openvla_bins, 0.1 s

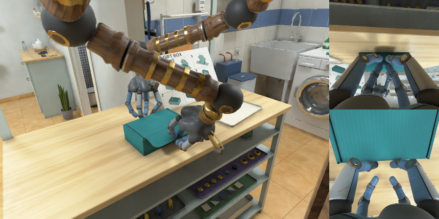R -96 20 988, 1 97 26, -99 -2 14, 55, tips 0 -37 179, 37 0 180, 0 37 179, -37 0 179. L 58 101 789, -38 46 80, -21 80 -56, 20, tips 0 19 179, 20 0 179, 0 -20 179, -20 0 179. Base. Camera 1377, -4 -90 -44

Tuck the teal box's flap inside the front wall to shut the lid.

128 128 128 128 128 128 71 128 128 128 128 128 127 128 128 128 128 128 128 129 131 130 137 126 135 25 128 128 128 128 128 128 128 128 128 128 128 127 128 128 128
